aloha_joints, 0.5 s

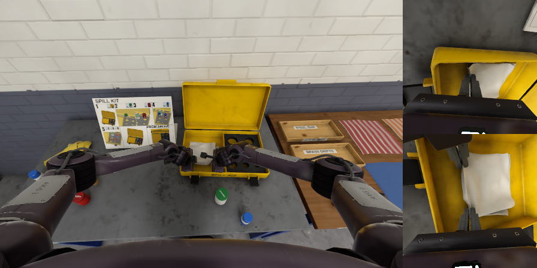R joints 50 27 -89 72 -33 -28 29, 534 -64 31, 35 20 -91, 94 -10 34, 3. L joints 54 24 -95 70 -33 -25 31, 538 48 31, 34 -22 -91, 94 5 34, 3. Torso joints 943. Base. Head 0 52. Camera 132 0 798, 62 0 -79, 0 -100 0
[0.946, 0.413, -1.660, 1.224, -0.571, -0.439, 0.539, 0.02, 0.879, 0.465, -1.560, 1.264, -0.581, -0.496, 0.505, 0.03, 0.943, 0.000, 0.000, 0.000, 0.000, 0.899]

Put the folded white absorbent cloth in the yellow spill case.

[0.945, 0.411, -1.659, 1.221, -0.571, -0.438, 0.538, 0.23, 0.878, 0.464, -1.560, 1.262, -0.581, -0.495, 0.504, 0.24, 0.943, 0.000, 0.000, 0.000, 0.000, 0.899]
